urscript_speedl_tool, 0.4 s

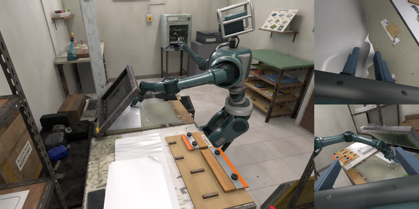R 125 326 1594, -38 7 -92, -92 5 38, 110. L -194 678 1278, -48 84 26, 51 2 86, 30. Base. Camera 701, -1 47 88, 100 2 0

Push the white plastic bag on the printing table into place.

speedl(in_tool([0.000, 0.000, 0.000, 0.00, 0.00, 0.00]), a=5) # right
rq_move(0) # right
speedl(in_tool([-0.018, 0.002, 0.028, 0.00, 0.00, 0.00]), a=5) # left
rq_move(186) # left
set_base([0.000, 0.000, 0.000])
